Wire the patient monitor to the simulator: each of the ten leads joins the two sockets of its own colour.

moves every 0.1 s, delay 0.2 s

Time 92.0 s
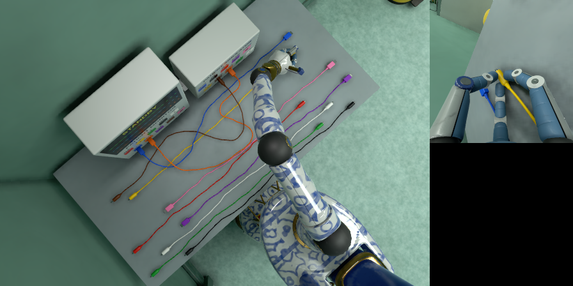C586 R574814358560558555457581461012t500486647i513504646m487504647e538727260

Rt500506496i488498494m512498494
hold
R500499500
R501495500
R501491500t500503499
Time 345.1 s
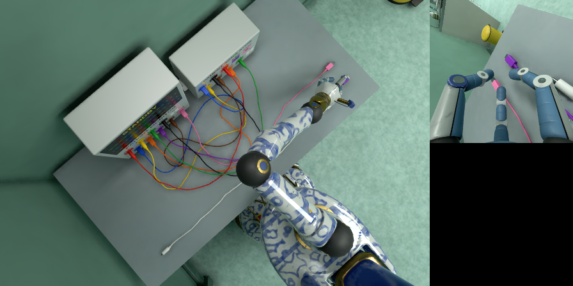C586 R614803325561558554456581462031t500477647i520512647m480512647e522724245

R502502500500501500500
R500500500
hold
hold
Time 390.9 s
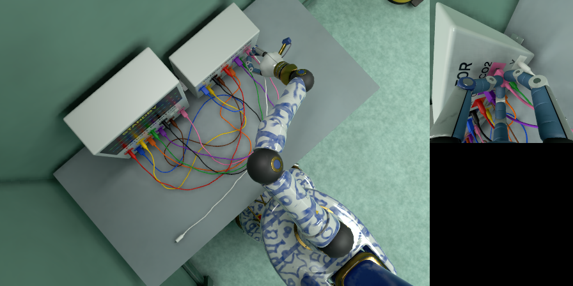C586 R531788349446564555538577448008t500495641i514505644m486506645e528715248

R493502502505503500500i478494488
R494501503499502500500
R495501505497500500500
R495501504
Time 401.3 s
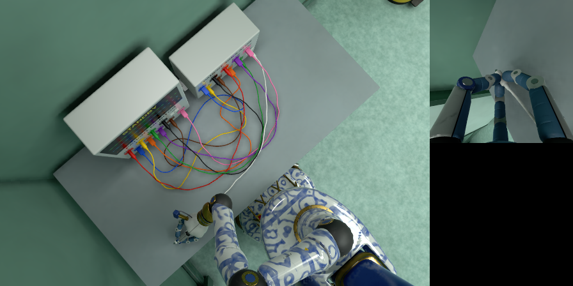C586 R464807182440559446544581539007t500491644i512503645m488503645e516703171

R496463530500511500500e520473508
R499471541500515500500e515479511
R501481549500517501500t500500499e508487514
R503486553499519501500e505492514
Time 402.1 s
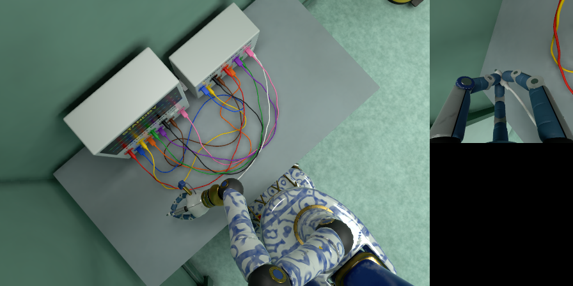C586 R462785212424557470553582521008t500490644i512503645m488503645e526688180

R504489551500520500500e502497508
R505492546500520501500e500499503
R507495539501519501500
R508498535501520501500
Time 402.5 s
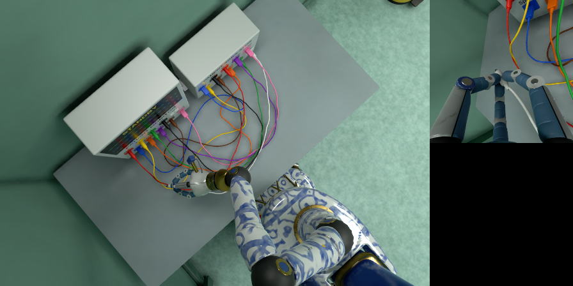C586 R463781235418557493556582505008t500490644i512503645m488503645e528686185

R509499532501520501500
R509500531500520501500e497504493
R509500531500520501500
R509500531501520500500
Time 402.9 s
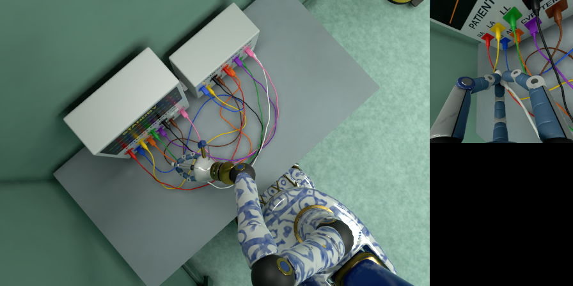C586 R467780251418555516554583489008t500490644i512503645m488503645e528686185

R509500531501520500500
R509500531501519501500m512498494
R508500531501519501500
R507502533500520501500
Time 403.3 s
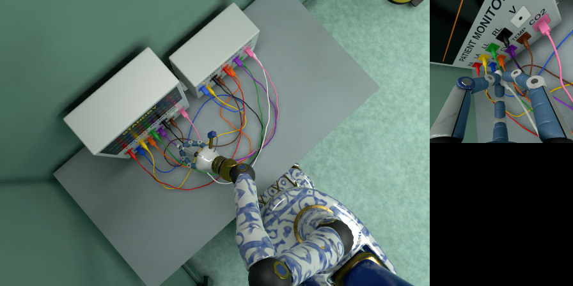C586 R471780265426555539549584475008t500490644i512503645m488503645e526688183

R505505533500519500500e482522492
R498513529500514500500e474532494
R491519523501508500500
R490519517
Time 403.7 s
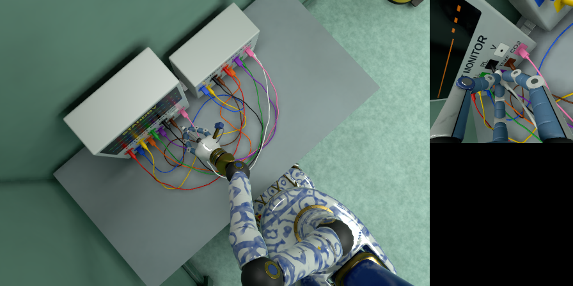C586 R475780279439554558539584462008t500490644i512503645m488503645e521693182

R492515511
R496508505
Ri488498494
hold
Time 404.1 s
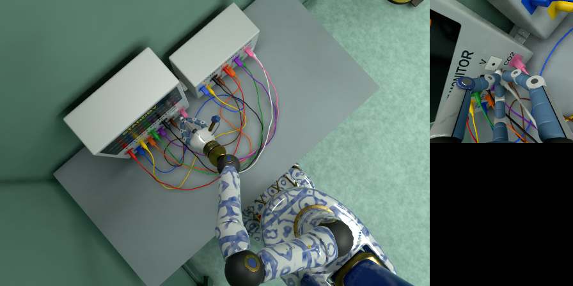C586 R471787287443554563536584460008t500490644i512503645m488503645e513704184

hold
R498500500499501499500t500501500i486496493m515496492
R496500501499502499500t500502499i485496492e499502497
R495500502499502499500m516496491e498505496
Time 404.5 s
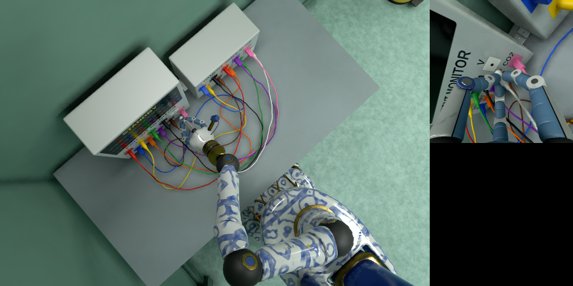C586 R471788287443553563536584461007t500490644i512503645m488503645e512705184

R495501502499501499500e498505498
R495501503i484496492e498503501
R496500504e498502503
R497500505t500501500e499501504
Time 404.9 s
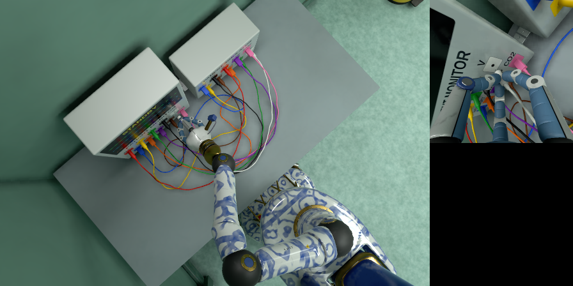C586 R469789288446555563537583458007t500491644i512503645m488503644e512706183

R497500505e499501504
R497499504e500499504
R497499504e499501504
R497498504e500500503
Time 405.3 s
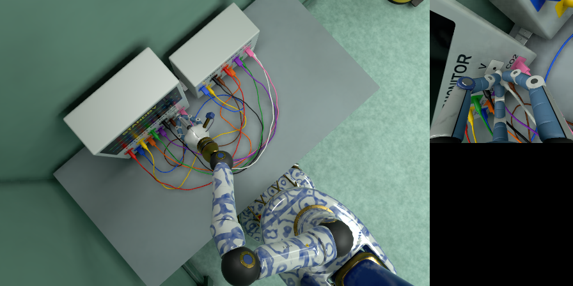C586 R467789290446556563537583458007t500490644i512503645m488503644e511706185

R497498503e500499503
R497499503e500499503
R497500504e499501503
Re499501502
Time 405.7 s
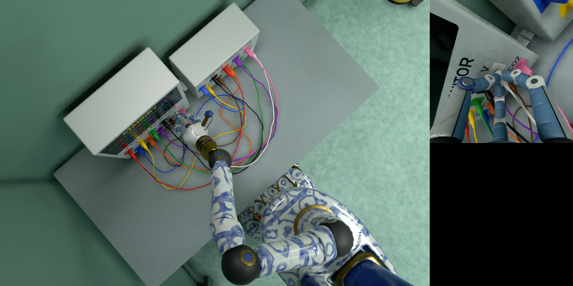C586 R466788291446556563537583458007t500491644i512503645m488503644e511706186

Ri485497492
R498500502
hold
R498500502499500501500
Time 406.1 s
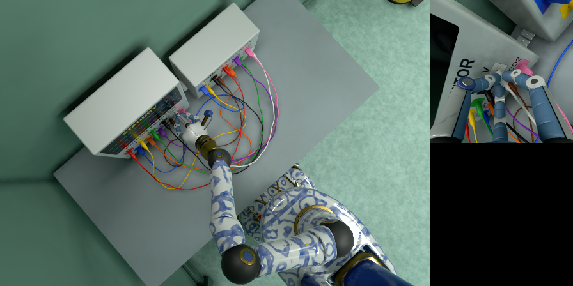C586 R466788292446556563537583458007t500491644i512503645m488503644e511706187

R499500503497500504500
R499500504494500507500
R499501504492500509500
R500500503493500508500
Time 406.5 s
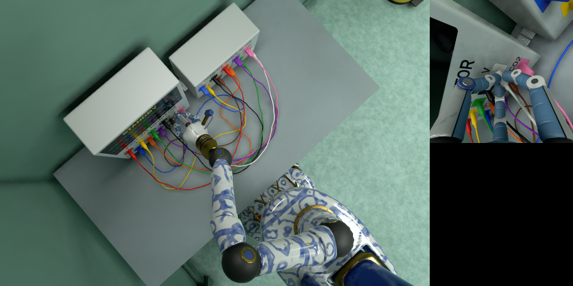C586 R466788292444555561534583456007t500491644i512503645m488503644e511705188

R499500502498500502500
R497501502504500495500
R497500501507500492500
R496500501508500491500
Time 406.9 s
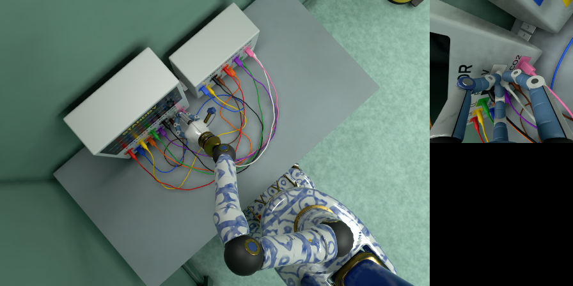C586 R466788292441555558529582451007t500491644i512503645m488503644e513703193

R496501501508500491500m516497492
R496501501509500491500
R497501501509500491500
R497500501507500492500i484495492
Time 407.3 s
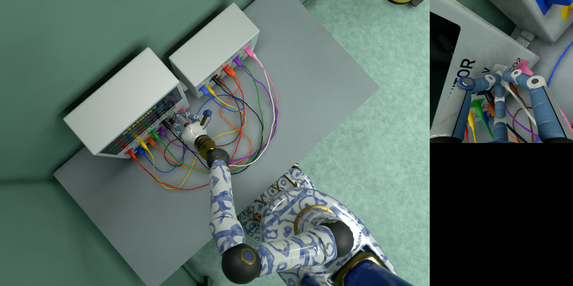C586 R466788292448556564539583460007t500491644i512504645m488503644e511706187

R498500502502500498500
R498500503496500505500
R499500504493500508500
R500500504493500509500
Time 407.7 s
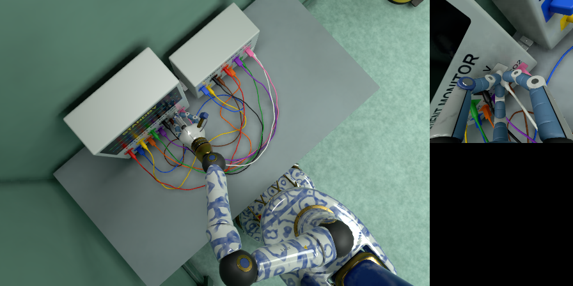C586 R465788292451555568545582465007t500491644i512504645m488503644e510709182

R499501503495500506500
hold
hold
hold
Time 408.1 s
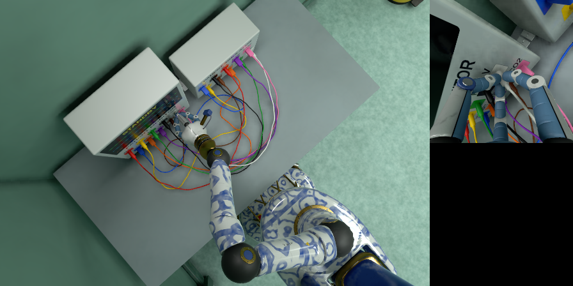C586 R465788292446556563537583458007t500491644i512504645m489504644e511706188

R499500501
hold
hold
hold
R499501501m516496491
Ri484495491
hold
R499500501
R500500500i484496491
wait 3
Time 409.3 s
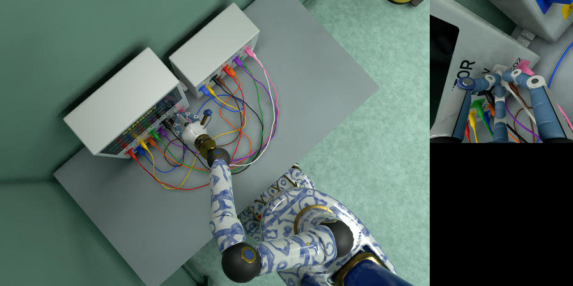C586 R466788292446556563536583458007t500491644i512503645m489503644e511705188

Rt501502499i482495490m517496490
Rt501503498i480494488m519495488
Ri483494490m516494490
Rt500501500i492498497m507498497
Rt500499500i500501500m500501500
Rt500499500i501501500m499501500
Rt500498500i501501500m499501500
Rt500497501i501501500m499501500
hold
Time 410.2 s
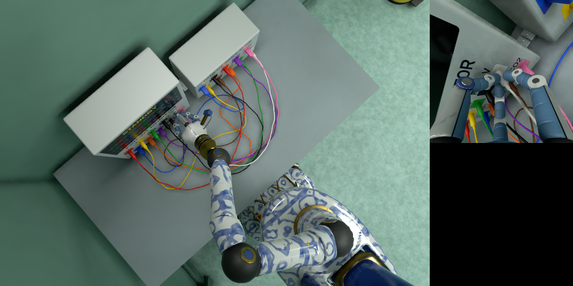C586 R466788292446556563536583458010t500490644i514504645m487504644e511705188

R502501498503500502500t500499500
R505503495506500505500t500501500e488527478
R506505493507500506500i499499500m501500500e483547466
R507508493507500506500e481578455
R507509495506500506500t500496502i497502502m502502502e486611452
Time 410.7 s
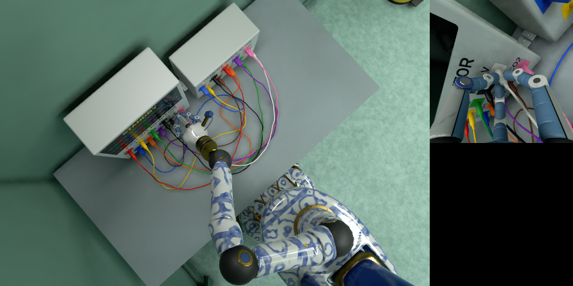C586 R466789292444552565534586461013t500488645i515505645m486504645e509710184

R505509496506500505500t500497501i497502501m502502502e501633458
R501508494505499504500i496501501m503501502e516625473
R499507494i495499500m504499500e518581487
Rt500504499i496498500m505498500e511535497
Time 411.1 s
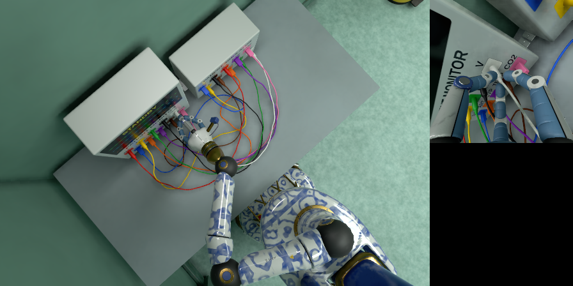C586 R469790290441542569527591468014t500483647i513505646m487506646e504750166

Rt500502499i495498500m505498500
R499500501i496497500m504498500
R498498502i496497500m505497500
R497497503i495497499m505497499
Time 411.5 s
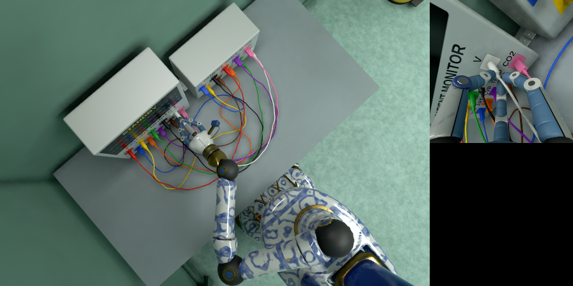C586 R469791289439537570524593472010t500481648i508505647m492505647e509771163

R497498503i494497499m506497499
R497500504i496498498m504498498
R496501506t500509496i486492490m513493491
R496501507t500517492i477486482m522487483
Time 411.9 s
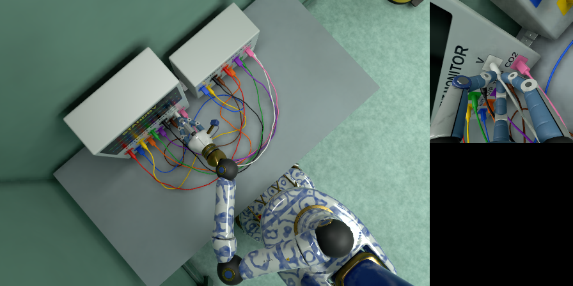C586 R468790289439537570524593472005t500483646i506504648m495503648e509770164

R495501508t500520489i472482476m526484477
R495502508t500519490
Rm526485478
Ri473482477
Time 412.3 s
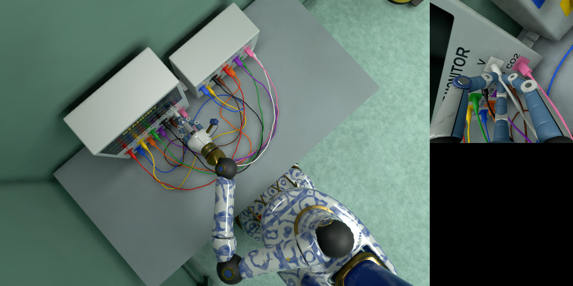C586 R467790290439537570524593473001t500486645i505505647m496502646e508770165

R496504506
hold
R497503506t500517492i476482479m525486480
R498501503t500511496i486488487m516492488e499500502
R500499501t500503501i502497497m501502497e500499499
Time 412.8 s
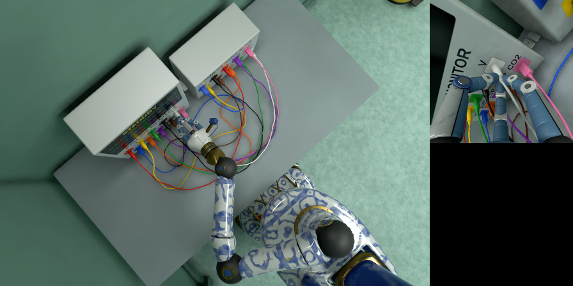C586 R467789290439536570524593473000t500487644i502506647m495501646e508770165

R500499500t500492502i515505499m487510500
R501499500t500487502i520507500m482513500
R502499499t500485502i521507500m483512501
R503498498t500492501i511504501m492506501
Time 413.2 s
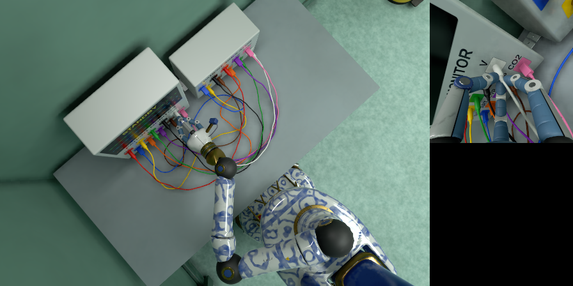C586 R467789290439537570524593472010t500485645i509509645m490505645e508770165

R505497495t500499500i503500501m498501501
R508496492t500502500
R513495486i498499500
R518490480499500499500t500496500i503502500m496502500e506493481
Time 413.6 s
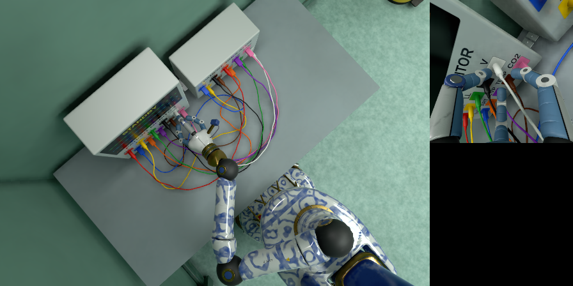C586 R469788289439537570525593472036t500474647i523513646m478513647e508769163

R522481476497500497500t500495500i504503500e505482479
R524472475495500495500t500497500i503502500m497502500e503467479
R525466476492500493500t500494500i506503500m494503500e501451483
R525465477489500491500t500489500i509505500m490506500
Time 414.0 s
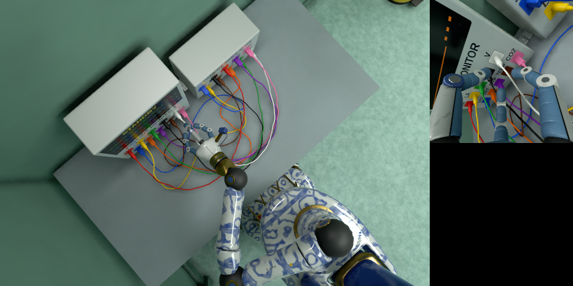C586 R477782280440541569527591470041t500471647i525515647m475514647e511765156

R527466478488501489500t500484500i514508500m486508500
R528468479488501489500t500485500i513508500m487508500e508445493
R526472482489500490500e508457496
R521478486491500492500e507469498
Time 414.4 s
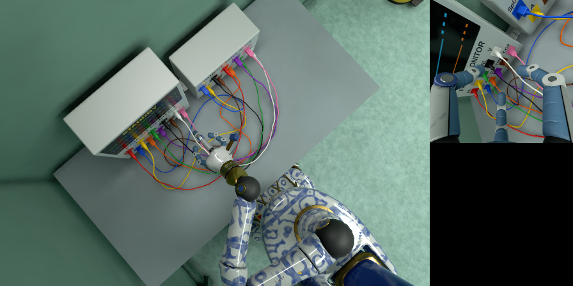C586 R487769269446558562538582457066t500458647i535520647m465520647e512743150

R515483489493501494500
R510489493495501495500
R505494497i501500500
hold
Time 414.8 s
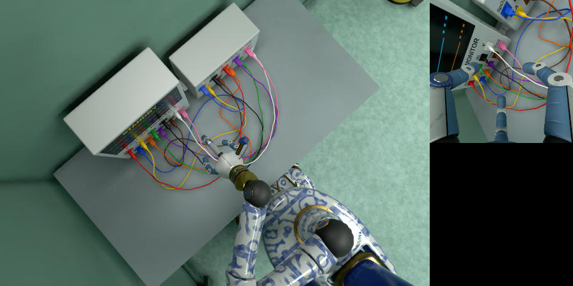C586 R495762263453569554545572447081t500451647i541524647m459524647e515729149

hold
hold
hold
hold
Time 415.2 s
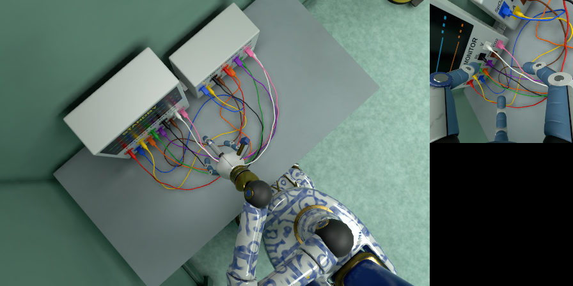C586 R496761263454571553546570446081t500451647i542524647m458524647e516727149

hold
hold
hold
hold
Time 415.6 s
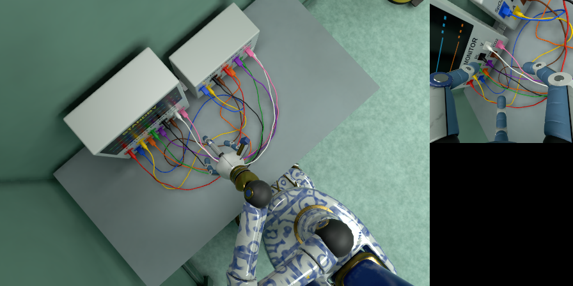C586 R496761263454571553546570446081t500451647i542524647m458524647e516727149

hold
hold
hold
hold
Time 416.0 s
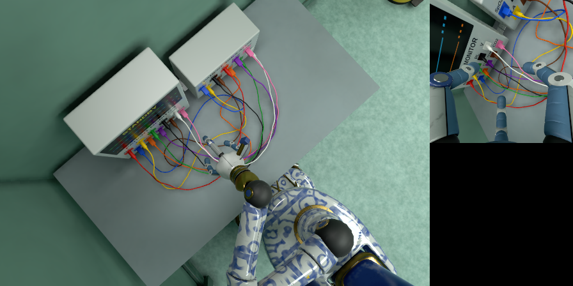C586 R496761263454571553546570446081t500451647i542524647m458524647e516727149

done
